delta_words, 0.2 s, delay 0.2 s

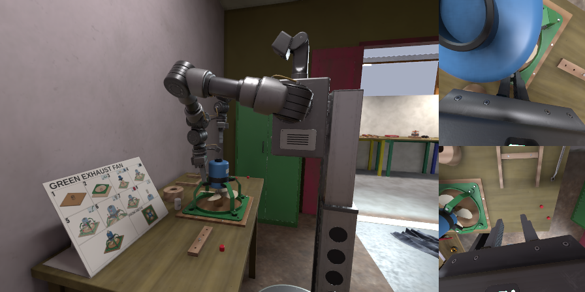R 12 157 1326, 0 100 0, 8 0 100, 36. L -71 299 972, 14 99 5, -6 6 -100, 9. Base. Camera 459, 0 14 99, 100 0 0

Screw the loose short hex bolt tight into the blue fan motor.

R right 0 L right 0 tipaway 1 cw 2 close 8 B500500500
